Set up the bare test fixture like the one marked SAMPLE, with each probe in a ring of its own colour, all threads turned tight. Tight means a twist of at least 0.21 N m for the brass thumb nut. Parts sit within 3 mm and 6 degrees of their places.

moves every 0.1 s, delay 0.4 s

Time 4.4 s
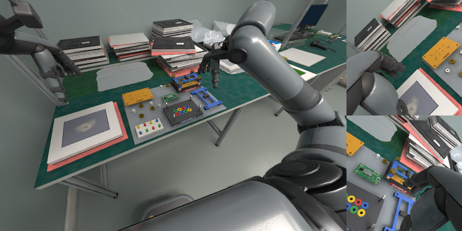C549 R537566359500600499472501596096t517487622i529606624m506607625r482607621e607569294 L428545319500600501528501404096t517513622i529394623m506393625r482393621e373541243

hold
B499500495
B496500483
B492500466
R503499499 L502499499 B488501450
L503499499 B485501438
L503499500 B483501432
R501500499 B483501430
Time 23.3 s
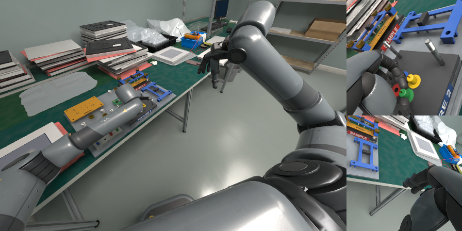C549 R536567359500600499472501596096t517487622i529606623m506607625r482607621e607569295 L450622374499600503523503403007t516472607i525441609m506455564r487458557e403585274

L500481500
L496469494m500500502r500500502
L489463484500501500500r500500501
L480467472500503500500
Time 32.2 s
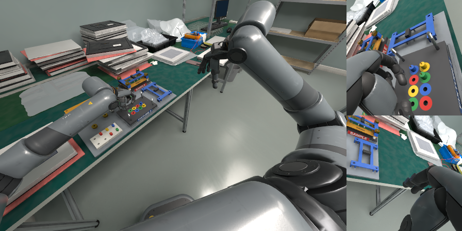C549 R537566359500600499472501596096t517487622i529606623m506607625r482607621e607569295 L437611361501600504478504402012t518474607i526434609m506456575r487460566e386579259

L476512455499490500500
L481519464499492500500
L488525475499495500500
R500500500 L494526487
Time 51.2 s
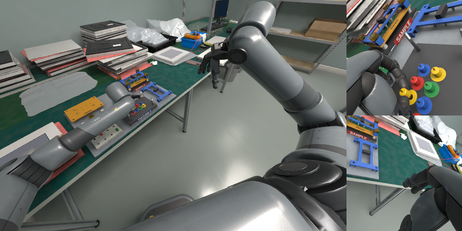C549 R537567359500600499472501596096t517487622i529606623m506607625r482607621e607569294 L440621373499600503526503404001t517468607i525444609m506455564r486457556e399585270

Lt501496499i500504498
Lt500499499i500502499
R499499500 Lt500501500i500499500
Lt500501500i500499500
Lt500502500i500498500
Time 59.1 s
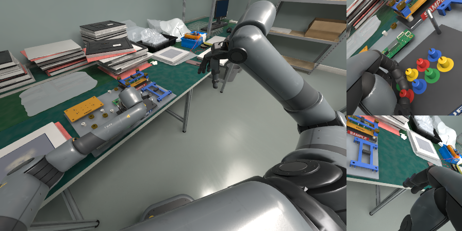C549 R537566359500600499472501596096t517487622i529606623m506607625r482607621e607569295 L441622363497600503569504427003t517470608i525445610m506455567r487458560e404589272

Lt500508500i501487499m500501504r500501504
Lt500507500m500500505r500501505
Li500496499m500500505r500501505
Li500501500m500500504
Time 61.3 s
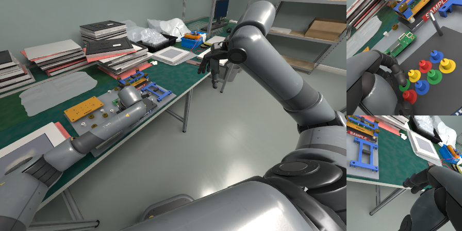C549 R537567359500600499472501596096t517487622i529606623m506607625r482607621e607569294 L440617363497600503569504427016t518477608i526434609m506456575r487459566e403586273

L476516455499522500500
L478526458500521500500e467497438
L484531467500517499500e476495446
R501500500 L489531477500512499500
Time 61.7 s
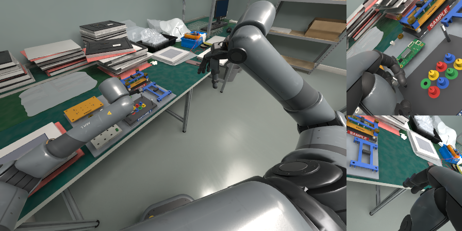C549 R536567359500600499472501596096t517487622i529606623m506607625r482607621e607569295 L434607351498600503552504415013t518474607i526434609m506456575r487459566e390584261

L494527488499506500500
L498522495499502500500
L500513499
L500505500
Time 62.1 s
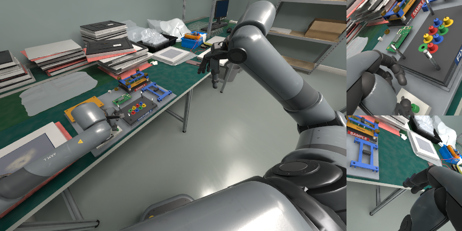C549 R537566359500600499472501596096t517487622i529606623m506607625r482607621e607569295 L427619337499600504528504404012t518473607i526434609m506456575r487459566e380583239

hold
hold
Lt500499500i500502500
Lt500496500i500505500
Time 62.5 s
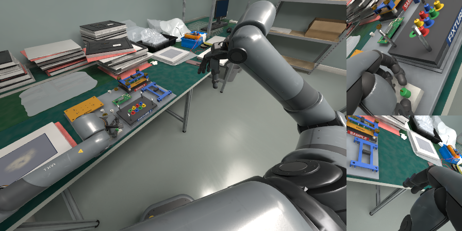C549 R537566359500600499472501596096t517487622i529606623m506607625r482607621e607569295 L426625335499600503527503404012t518473607i526434609m506456575r487459566e380585236

hold
Li500505500
Lt500498500i500505500
Li500505500
Lt500498500i500505500
Lt500501500i500501500
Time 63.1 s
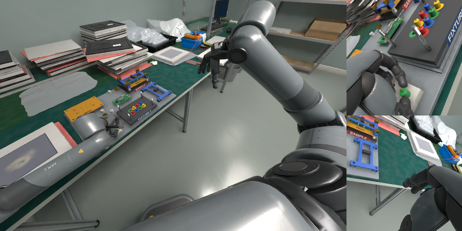C549 R537566359500600499472501596096t517487622i529606623m506607625r482607621e607569295 L426625335499600503527503404006t518470607i525439609m506456575r487459566e380585236

Lt500499499i500501499m500500499
Lt500496498i500503497m500500497r500500497
L499499500t501494498i500505497
L499490500m500500497r500500497
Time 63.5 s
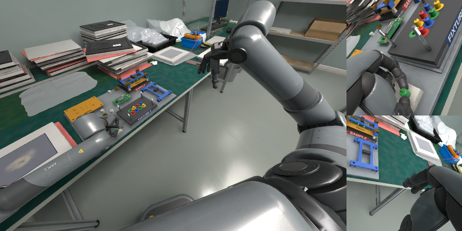C549 R537566359500600499472501596096t517487622i529606623m506607625r482607621e607569295 L426625336499600503527503404003t518469608i525443609m506456575r487459566e380585236

L501480503t501494498i500505498m500500497r500500497
L504475515i500506498m500500497r500500497
L508476529t501496499i500504499m500500497r500500497
L512481540t501498500i500502500m500500497r500500497
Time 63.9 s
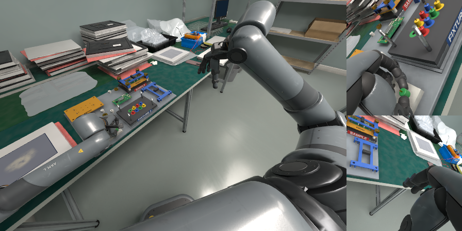C549 R537566359500600499472501596096t517487622i529606623m506607625r482607621e607569294 L426624335499600503527503404001t517468607i525444608m506456572r487459564e380584236

L513485544i500502499m500500497r500499498
L513490545i500503498
L513495544t501497499i500504498e520495538
L511504537t501496498i500504498
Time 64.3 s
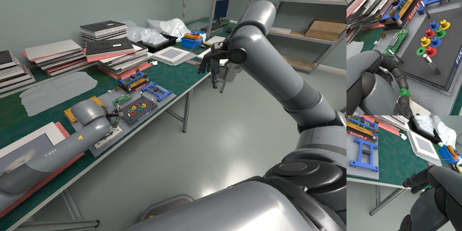C549 R537566359500600499472501596096t517487622i529606623m506607625r482607621e607569295 L429614346499600503527503404001t517468607i525444609m506456568r487459560e383584248

L507513528t501495498i500505498m500499499r500499499
L503518515i500505497m500499498
L500517504t501494498i500506497r500499498
L500511499t501495498i500505497
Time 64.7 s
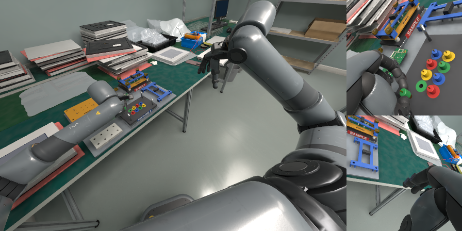C549 R537566359500600499472501596096t517487622i529606623m506607625r482607621e607569294 L435612364499600502527502404002t517468608i525444609m506456566r487458559e392582265

Lt501497499i500503499
Lt501498499i500502499m500501501r500501501
Lm500501502r500501502
Lr500501503
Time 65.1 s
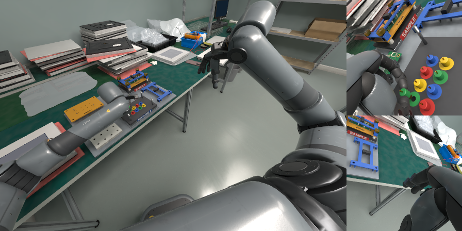C549 R537566359500600499472501596096t517487622i529606623m506607625r482607621e607569295 L436618368499600503527503404002t517468607i525444609m506455564r486457557e395584266

L500501500m500500502
L500502501
L501504501
L501506500
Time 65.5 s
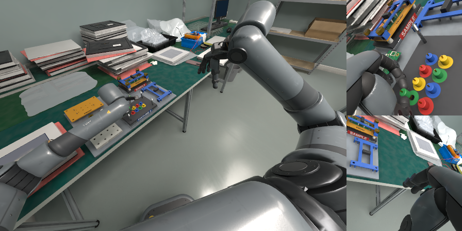C549 R537566359500600499472501596096t517487622i529606623m506607625r482607621e607569294 L436619368499600503527503404002t517468607i525444609m506456566r487458559e395584266

L500507500
L500507500
L500505500
hold
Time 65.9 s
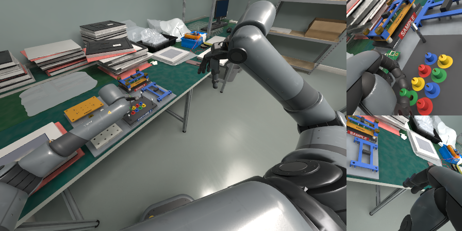C549 R537566359500600499472501596096t517487622i529606623m506607625r482607621e607569294 L436620368499600503527503404002t517468607i525444609m506456567r487458560e395585266

hold
Lt501499500i500501500
Lt500500501i500500501
Lt500501500i500499500
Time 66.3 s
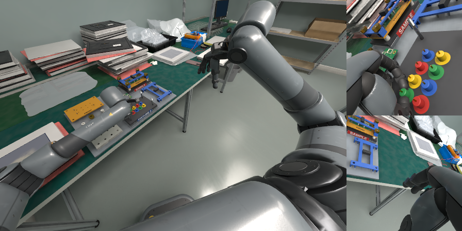C549 R537566359500600499472501596096t517487622i529606623m506607625r482607621e607569295 L436622369499600503527503404002t517468607i525444609m506456567r487458560e395586266

Lt500502500i500498500
L500501500t500503499i500497499
Lt500503500i500497500
Lt500507502i501490500m500500503r500501503
Lt500505501m500501505r500501505
Lt500504501m500500506r500501505
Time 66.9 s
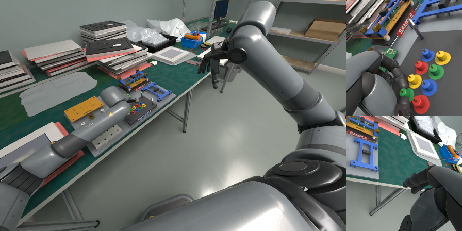C549 R537566359500600499472501596096t517487622i529606623m506607625r482607621e607569295 L436622368499600503527503404005t517471607i525442609m506456567r487458560e395586266

Lt500503500i500499500r500500504
L499496500m500500503r500500502
L499488500i500501500
L496477500t500499500r500500501
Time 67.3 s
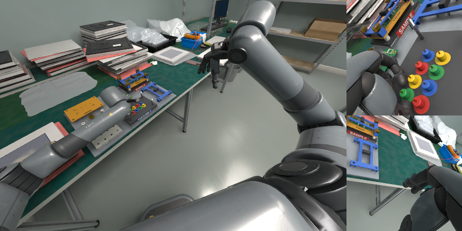C549 R537566359500600499472501596096t517487622i529606623m506607625r482607621e607569295 L436622368499600503527503404014t517476607i526433609m506456572r487460564e395586266

L491470500t500496500
L486469501e491484501
L486472501
L488476501
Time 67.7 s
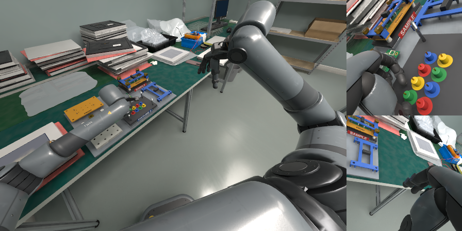C549 R537566359500600499472501596096t517487622i529606623m506607625r482607621e607569294 L435617368499600503527503404016t517477607i526433609m506457575r487460566e395584266

L491483500
L494489501
L498495500
hold
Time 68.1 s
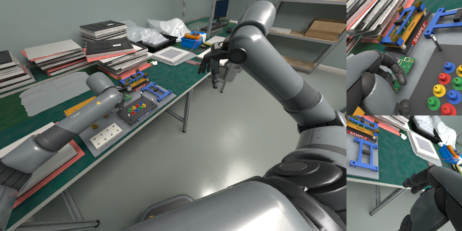C549 R537567359500600499472501596096t517487622i529606623m506607625r482607621e607569295 L430605369500600503527503404012t517474607i526434609m506457575r487459567e391579267

L500500500
hold
Lt500500501i500499502
Lt500506508i501491510
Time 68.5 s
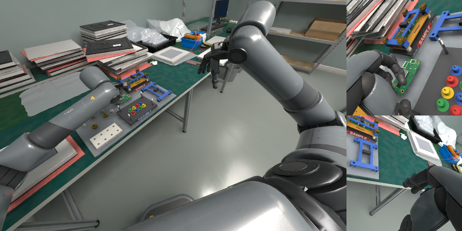C549 R537567359500600499472501596096t517487622i529606623m506607625r482607621e607569295 L428602369499600503527503404012t517474608i526433609m506457575r487459567e391577267

Lt500520515i502477516
Lt500529514i503469512
Lt500531506i502475504
Lt500521500
Li500493499
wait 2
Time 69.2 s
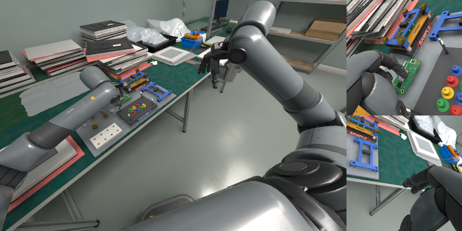C549 R537567359500600499472501596096t517487622i529606623m506607625r482607621e607569295 L428603369499600503527503404057t517502624i528402625m506457575r487459567e391577267

L498499500i500502501
L490497501501502501500t500495501i499510501
L480497502501505501500t500489502i499511501
L468508502501508500500t500485501i499511500
L461521503502509500500t500486501i499511500
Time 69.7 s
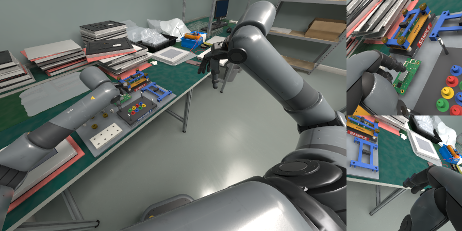C549 R537567359500600499472501596096t517487622i529606623m506607625r482607621e607569295 L428602369499600503527503404070t517513622i529395624m506457575r487459567e391577267

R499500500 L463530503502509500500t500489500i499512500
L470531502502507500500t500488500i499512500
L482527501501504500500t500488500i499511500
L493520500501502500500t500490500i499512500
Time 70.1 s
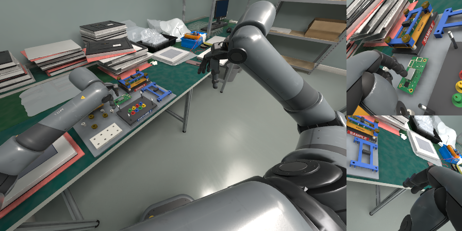C549 R537567359500600499472501596096t517487622i529606623m506607625r482607621e607569295 L416606370499600505517505402048t517498624i528410625m506457575r487459567e387577261

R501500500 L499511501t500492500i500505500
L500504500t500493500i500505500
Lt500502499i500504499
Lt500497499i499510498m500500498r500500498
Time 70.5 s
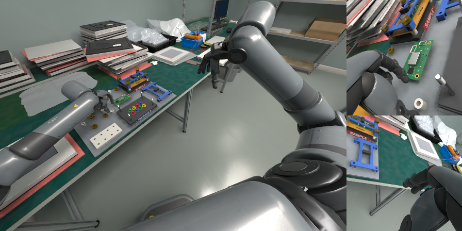C549 R537567359500600499472501596096t517487622i529606623m506607625r482607621e607569295 L407617371500600507509507401027t517484624i526425625m506457575r487459567e385580257

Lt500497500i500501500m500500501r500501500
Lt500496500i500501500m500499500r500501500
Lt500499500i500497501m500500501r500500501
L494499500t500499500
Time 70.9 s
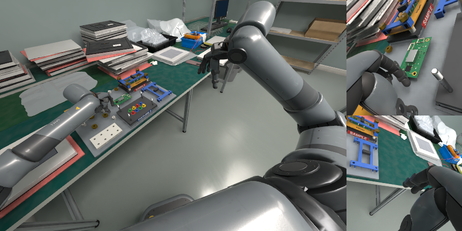C549 R537567359500600499472501596096t517487622i529606623m506607625r482607621e607569295 L407618371499600507509507401020t517481623i525432624m506456574r487459566e386581257

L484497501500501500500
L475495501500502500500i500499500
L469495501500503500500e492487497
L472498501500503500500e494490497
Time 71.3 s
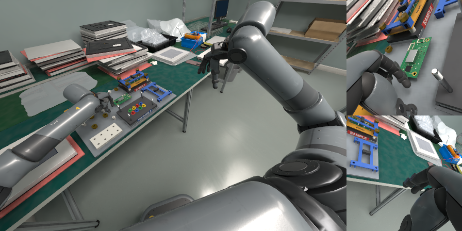C549 R537567359500600499472501596096t517487622i529606623m506607625r482607621e607569294 L406618371499600507509507401016t517477623i525432625m506456575r487460567e385580256

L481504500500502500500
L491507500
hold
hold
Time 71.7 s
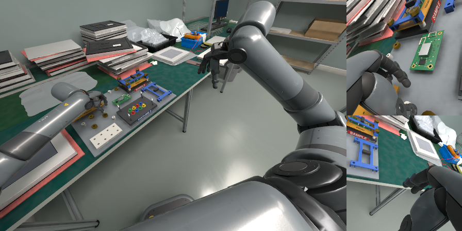C549 R537567359500600499472501596096t517487622i529606623m506607625r482607621e607569295 L395616372500600507506507400016t517476623i526431625m506456575r487460567e383576255

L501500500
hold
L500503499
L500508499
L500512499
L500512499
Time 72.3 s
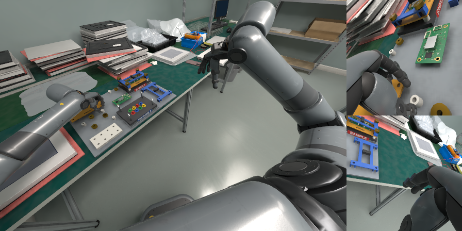C549 R537567359500600499472501596096t517487622i529606623m506607625r482607621e607569295 L393618372500600507505507400016t517476623i526431625m506456575r487460567e383577255

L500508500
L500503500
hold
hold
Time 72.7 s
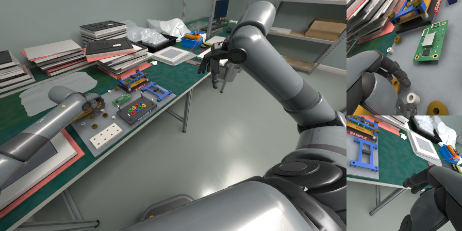C549 R537567359500600499472501596096t517487622i529606623m506607625r482607621e607569295 L393622372500600507505507400016t517476623i526431625m506456575r487460567e383579255

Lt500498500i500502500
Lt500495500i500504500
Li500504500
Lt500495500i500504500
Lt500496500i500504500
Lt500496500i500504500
